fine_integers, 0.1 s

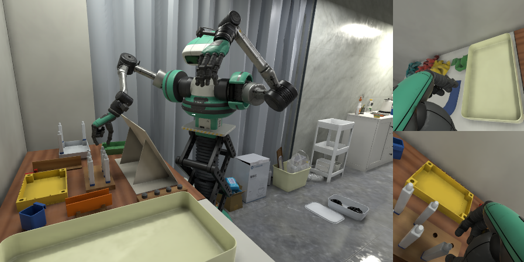R 524 -270 169, 1 0 -100, 85 -52 1, 17, tips 14 24 125, 15 70 126, 6 43 74, -10 40 66, -21 39 60. L 500 239 462, 1 0 -100, -100 0 -1, 96, tips 15 12 123, 21 -106 124, 4 -106 125, -13 -107 122, -28 -104 102. Base. Camera 1134 553 479, -85 -47 -25, -49 87 4
52408,-26956,16857,27283,15356,151,1722,1441,2437,12471,1509,7024,12570,596,4293,7374,-973,3991,6601,-2144,3883,5966,49956,23911,46163,-22196,22190,-98,9600,1509,1202,12308,2107,-10567,12423,400,-10620,12530,-1251,-10690,12154,-2811,-10439,10221,0,0,0

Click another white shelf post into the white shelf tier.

52462,-27016,16652,27312,15361,105,1722,1453,2442,12473,1494,6964,12565,573,4344,7368,-975,4074,6635,-2126,3881,5976,49970,23948,46136,-22199,22193,-98,9600,1509,1202,12308,2107,-10567,12423,400,-10621,12530,-1251,-10690,12154,-2811,-10439,10221,-6,8,-3
